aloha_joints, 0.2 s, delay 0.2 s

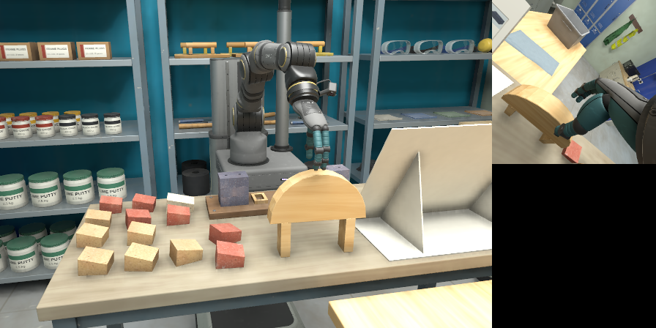R joints 6 40 13 51 -14 53 9, 670 17 206, 0 0 -100, 100 -5 0, 61, tips 13 3 105, 18 76 105, 3 76 105. Torso joints 520. Base. Camera 1356 -249 423, -94 17 -30, 18 98 -1
[0.097, 0.698, 0.230, 0.889, -0.246, 0.926, 0.160, 0.75, 0.013, 0.003, 0.105, 0.018, 0.076, 0.105, 0.003, 0.076, 0.105, 0.520, 0.000, 0.000, 0.000]

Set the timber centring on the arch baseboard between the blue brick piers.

[0.096, 0.699, 0.228, 0.900, -0.248, 0.910, 0.164, 0.76, 0.012, 0.003, 0.105, 0.018, 0.077, 0.105, 0.003, 0.077, 0.105, 0.520, 0.000, 0.000, 0.000]
